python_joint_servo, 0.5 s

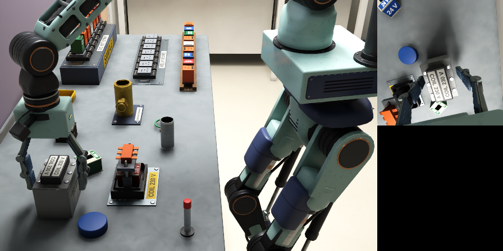R joints -10 65 18 62 -20 56 -49, 636 207 849, -1 0 -100, 98 -21 -1, 94. Torso joints 399. Base. Camera 527 1031 1451, -17 -84 -51, -98 20 0
arm.servo_j([-0.172, 1.128, 0.312, 1.083, -0.341, 0.985, -0.855])
arm.gripper.move(0.094)
torso.move(0.399)
base.move(0.000, 0.000, 0.000)

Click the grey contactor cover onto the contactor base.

arm.gripper.move(0.056)
